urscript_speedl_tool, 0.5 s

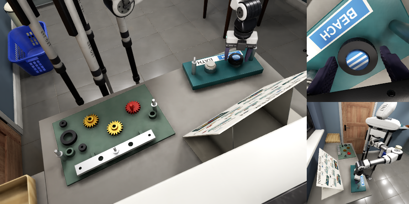R 286 693 721, 0 100 0, 98 0 -18, 71. Camera 1580, -8 80 59, 100 10 0

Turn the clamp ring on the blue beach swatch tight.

speedl(in_tool([0.000, 0.000, -0.001, 0.00, 0.00, -0.44]), a=5)
rq_move(117)
